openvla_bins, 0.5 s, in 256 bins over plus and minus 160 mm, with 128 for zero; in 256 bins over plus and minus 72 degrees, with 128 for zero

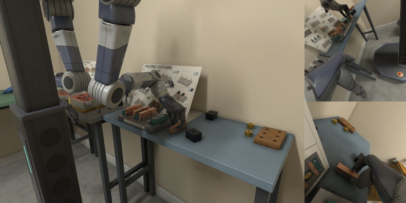R 111 105 831, 9 97 25, 72 11 -69, 13, tips 15 33 124, 24 60 126, 6 61 125, -10 41 58, -21 41 52. L -463 106 962, 4 95 30, -100 4 1, 96, tips 15 12 123, 21 -106 124, 4 -106 125, -13 -107 122, -28 -104 102. Base. Camera 1203, -4 -95 -30

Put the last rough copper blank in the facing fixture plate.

118 79 119 129 128 127 1 128 128 128 128 128 128 128 128 128 127 129 128 128 129 127 128 128 128 128 128 128 255 128 128 128 128 128 128 128 128 128 128 128 128 128 128 128 128 128 128
